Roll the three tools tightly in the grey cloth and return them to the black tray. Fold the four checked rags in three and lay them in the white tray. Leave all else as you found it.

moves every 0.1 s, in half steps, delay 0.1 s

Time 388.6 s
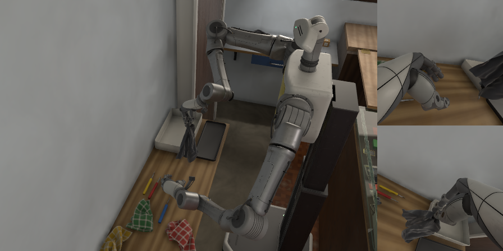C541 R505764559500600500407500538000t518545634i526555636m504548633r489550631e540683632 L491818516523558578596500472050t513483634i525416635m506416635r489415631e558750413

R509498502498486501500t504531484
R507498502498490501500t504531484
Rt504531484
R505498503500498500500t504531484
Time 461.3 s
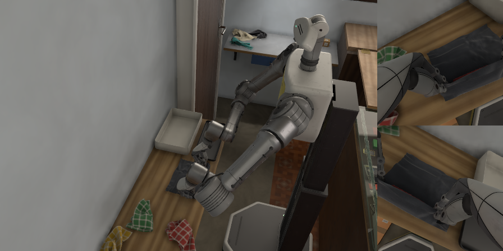C541 R525832550526592470410534527000t517544634i526553635m506553636r489552631e586768631 L510832508538592510590466473000t518454635i528445636m507446636r488450630e528726423

R503498503500500500500t502521491 Lt503477491
Rt502521491 L500498500t503477491
Rt502521492 Lt503477491
R501500502499500498500t502521492 Lt503477491
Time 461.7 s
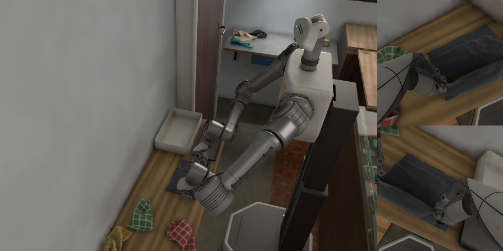C541 R525831550526592470410534527000t517544634i526553635m506553636r489552631e586768632 L510832508538592510590466473000t518454635i528445636m507446636r488450630e527726423

R497500503499500496500t502521491 L497500503499500496500t503477491
R491500504498500492500t502521491 L493502504498500492500t503477491
R487502507497500490500t502521491 L490502503497500490500t503477491
R487500507497500490500t502521491 L492502502497500490500t503477491
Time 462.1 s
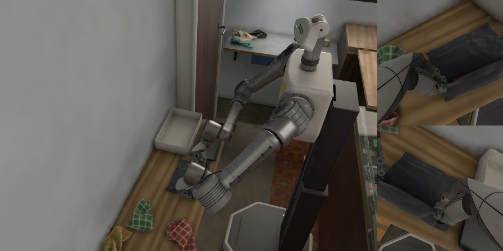C541 R523832550530590469412539526000t517544634i526553635m506553636r489552631e585767631 L509832508542590509589462473000t518454635i528445636m507446636r488450630e526725425

R489500505498500492500t502521491 L493500504497500490500t503477491
R495498503498500494500t502521492 L497498503t503477491
R499498502t502521492 L501498502498500499500t503477491
Rt502521491 Lt503477491
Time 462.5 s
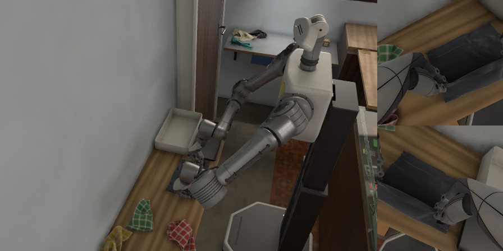C541 R521832551535588468414544526000t517544634i526553635m506553636r489552631e582765630 L508833508547588508586457474000t518454635i528445636m507446636r488450630e522723428

Rt502521491 Lt503477491
Rt502521491 L500498500500500500500t503477491
Rt502521491 Lt503477491
Rt502521492 Lt503477491
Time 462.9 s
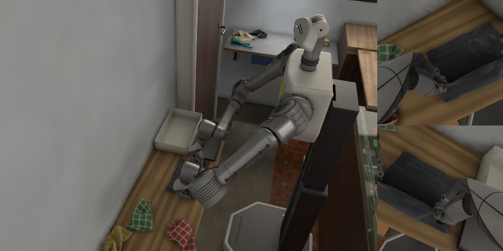C541 R521832551535588468414544526000t517544634i526553635m506553636r489552631e582765630 L507833508547588508586456474000t518454635i528445636m507446636r488450630e522723428

Rt502521492m500492496 Lt503478491
R503496503t501513495i497494497m501498498r500504500 L502496501t501486494i496508497m500502498r500495501
R503494503t499499498i499506500m501509499r500509500e493494504 Lt499502498i497496499m500492499r500491500
R501494502t498489500i500514500m500512499r500519502 L502494501t498513499i498487500m500486500r500482501
R501494502t498486500i500516500m500515500r500514500 L502494499t498515500i499483500m500485500
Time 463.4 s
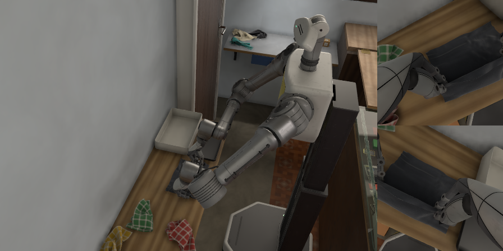C541 R521832551535588468414544526000t517544633i525557636m507558635r489558631e581765631 L507832509547588508586456474000t518455634i526442636m507442635r488443630e522723429

R502494501i499512499r500508499 L502494501t498513500i499489499r500490501
Rt499496500i499504499r500502499 Lt499505500i499497499
R502496499m500501500 L502496501t500501500
Ri500499500 Lm500501500
